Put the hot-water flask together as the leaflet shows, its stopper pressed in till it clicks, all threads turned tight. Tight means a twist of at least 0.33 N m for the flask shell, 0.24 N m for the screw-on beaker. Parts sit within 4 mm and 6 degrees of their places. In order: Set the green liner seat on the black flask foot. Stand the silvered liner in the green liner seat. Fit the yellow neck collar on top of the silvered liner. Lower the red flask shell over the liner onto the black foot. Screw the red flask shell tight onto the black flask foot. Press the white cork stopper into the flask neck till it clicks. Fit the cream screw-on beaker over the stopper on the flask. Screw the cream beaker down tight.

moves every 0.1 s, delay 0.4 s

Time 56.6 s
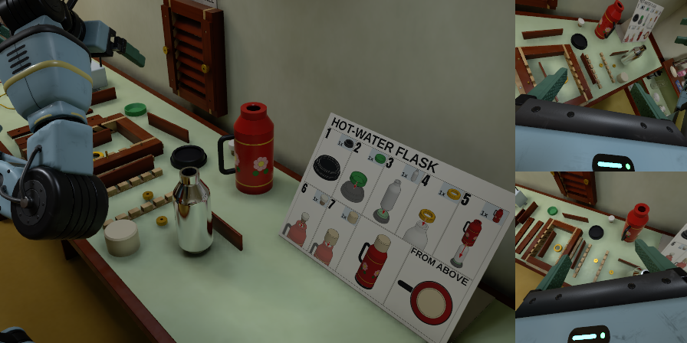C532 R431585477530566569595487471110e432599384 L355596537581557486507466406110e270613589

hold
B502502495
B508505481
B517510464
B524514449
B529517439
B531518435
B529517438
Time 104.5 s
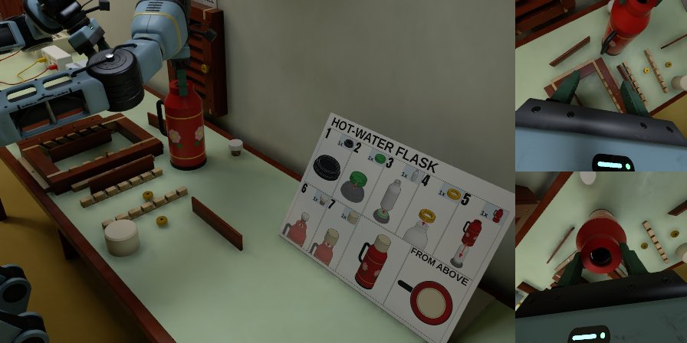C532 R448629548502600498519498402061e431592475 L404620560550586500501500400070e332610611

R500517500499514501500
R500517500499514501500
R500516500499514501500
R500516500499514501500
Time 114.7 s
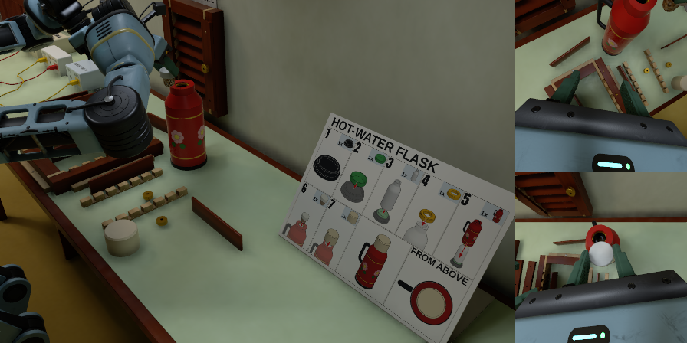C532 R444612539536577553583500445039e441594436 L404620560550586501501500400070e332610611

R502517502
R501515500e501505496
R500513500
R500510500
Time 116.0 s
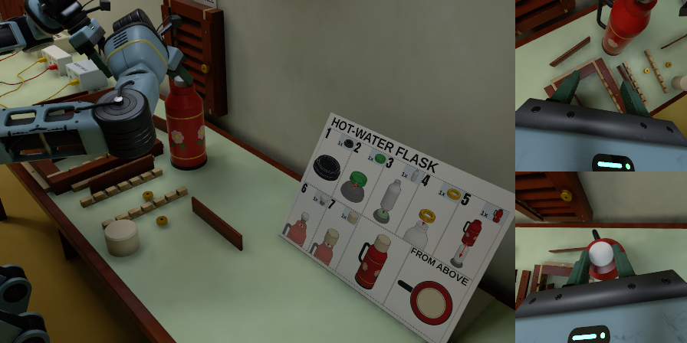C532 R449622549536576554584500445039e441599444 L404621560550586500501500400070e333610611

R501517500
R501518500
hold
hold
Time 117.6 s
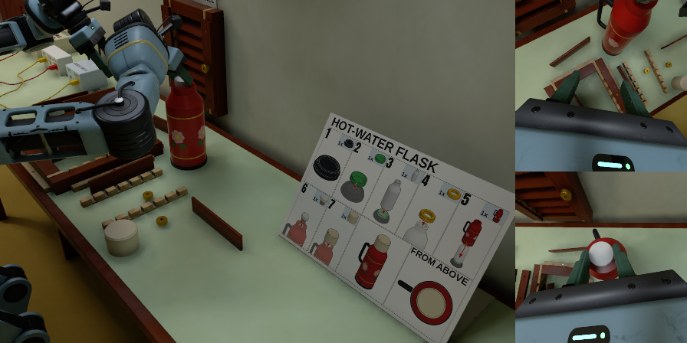C532 R449622549535576554584500445039e441600444 L404620560550586500501500400070e333610611

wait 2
R499489498
R497479496
R496477490499501501500
R494483482499502502500
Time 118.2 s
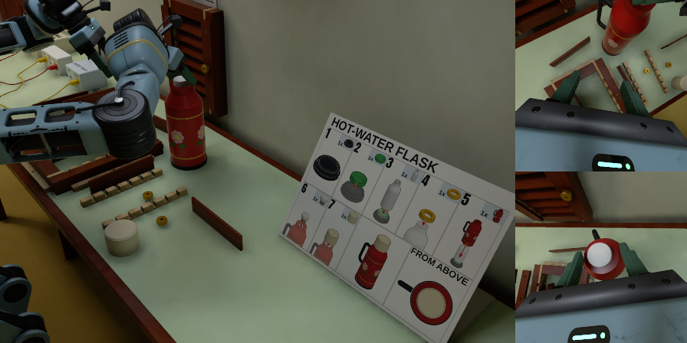C532 R449622549535576554584500445062e441599444 L404621560550586500501500400070e333610611

R492497470498505505500
R491511458497509508512e500499471
R490523452495513511500
R488528449494516514516
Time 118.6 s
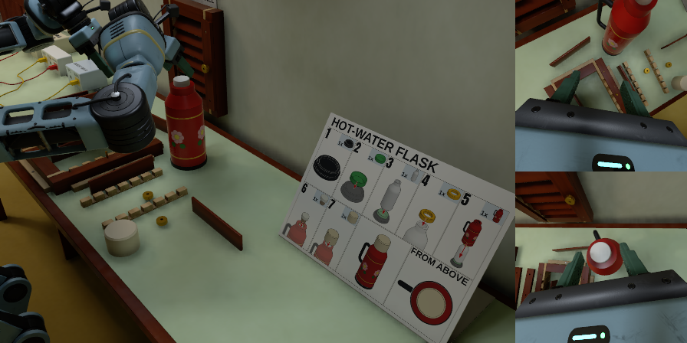C532 R448614546535577553583500444062e441596443 L404621560550586500501500400070e333610611

R488532449493519516500
R489530450492521516512
R488530450492523517500
R487530451493523517500
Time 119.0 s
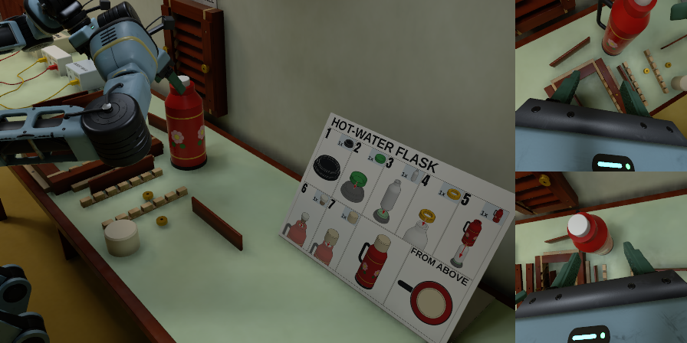C532 R444620528533584544573507432081e441596432 L404620560550586500501500400070e332610611

R487530450493524516500
R486528450492524514500
R483527450492522513500
R481526450492521512500e484502463
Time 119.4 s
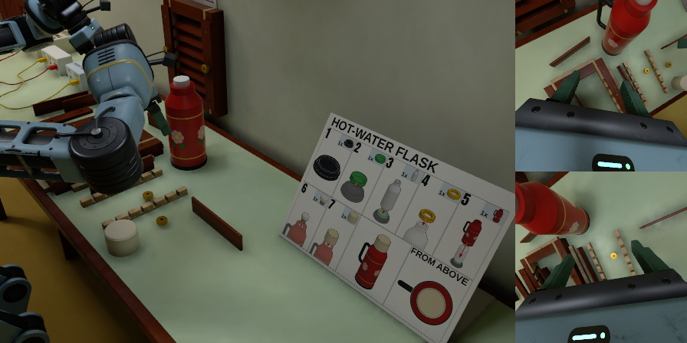C532 R440633506523594526545513412098e439600418 L404621560550586500501500400070e332610611

R479524449492519510500
R477523450493516508500
R478523456495511505500
R481521464497506503500
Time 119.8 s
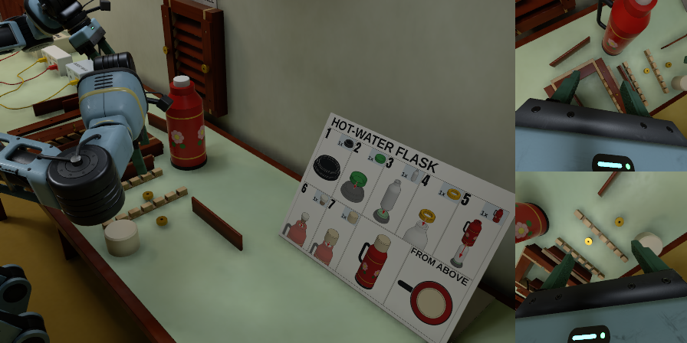C532 R433645484509599510510509401098e435605404 L404621560550586500501500400070e332610611

R488520477
R495517489500501501500
R499510497
hold
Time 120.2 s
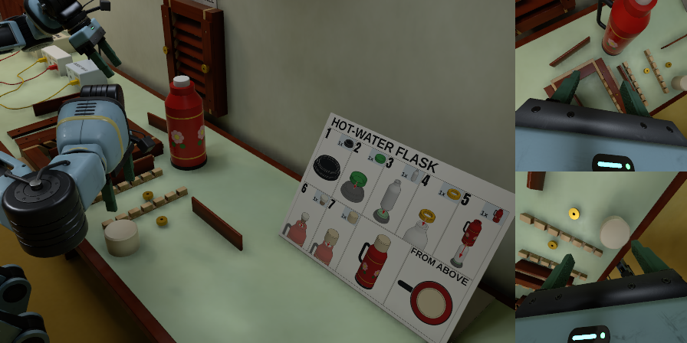C532 R424655464501600500488500401098e425605387 L404621560550586500501500400070e332610611

R500501500
hold
R500502500
R503512498
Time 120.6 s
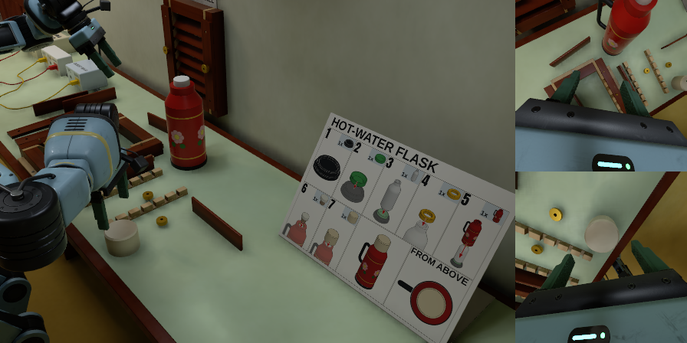C532 R422660459499600500487500401098e420605381 L404621560550587500501500400070e332610611

R506524495499500499500
R506531496
R503532498
R501525499
R500516500
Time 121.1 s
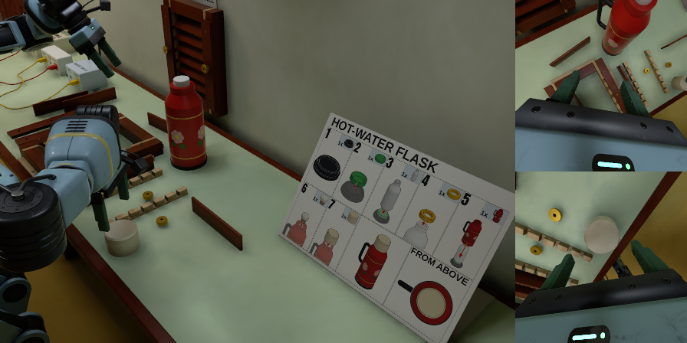C532 R422663459499600500487500401098e420606380 L404621560550586500501500400070e332610611

R499508500
hold
hold
hold
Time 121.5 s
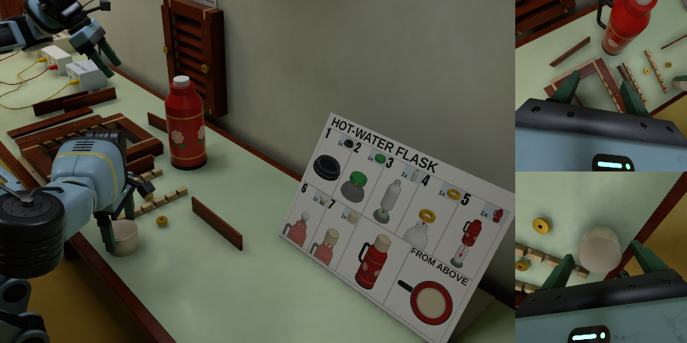C532 R424675458500600499487499401098e419609381 L404621560550587500501500400070e332610611

R500499501
R499499503500500500460
R499500502500500500460
R500500501500500500460
R500500500500500500473
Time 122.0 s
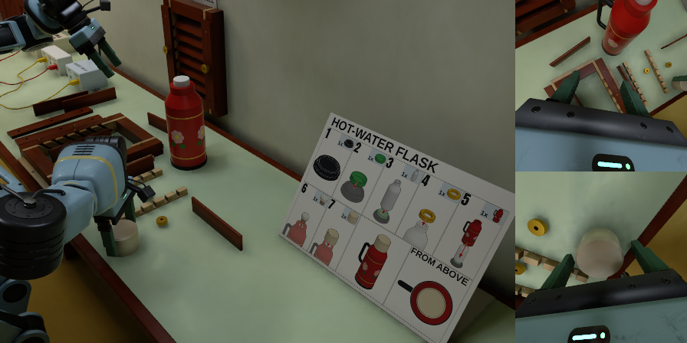C532 R424677458500600500487500401098e420610381 L404621560550586500501500400070e332610611

hold
hold
R500498500
R501490501
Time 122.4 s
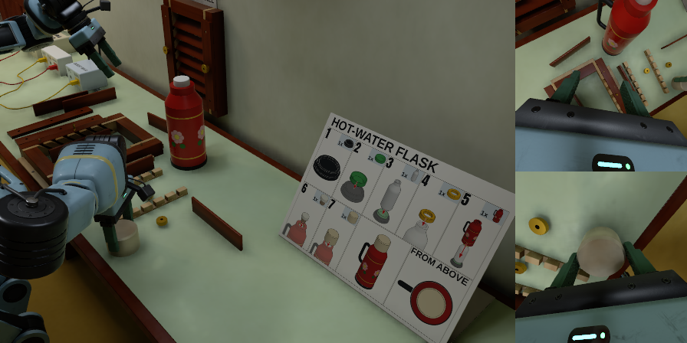C532 R423677458500600499487500401071e420610381 L404621560550587500501500400070e332610611

R502480504500498500500
R509474516500492500500
R516473528501484500500e520498526
R523476537501473500500e525498534
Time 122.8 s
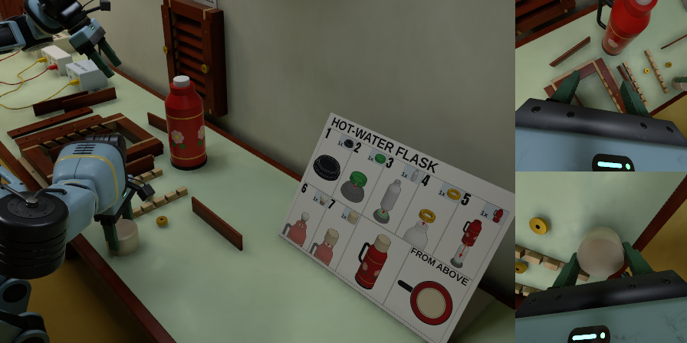C532 R423676458500600499487499401071e420610381 L404621560550587500501500400070e332610611

R526479541500464500500
R526481542500458500500
R524482540501456499500
R523484537502454499500
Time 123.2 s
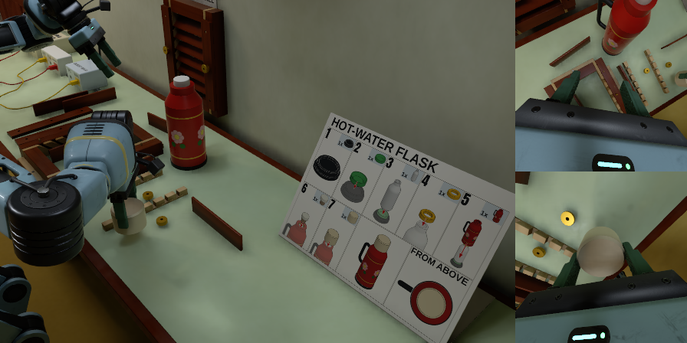C532 R428666467500600500504500400071e424609387 L404621560550587500501500400070e332610611

R522483535502452499500e513492536
R521483532501451499500
R520482531501452498500
R519482530501451499500
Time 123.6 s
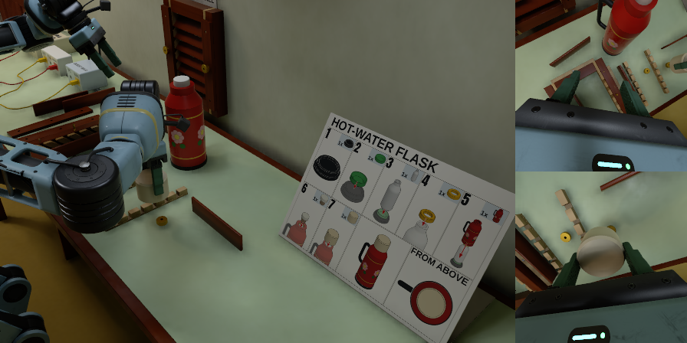C532 R439658484500600499562500421071e435609404 L404621560550587500501500400070e332610611

R519481529501450499500
R519479528501450499500
R518478526501451498500
R517477526502451498500e501485529
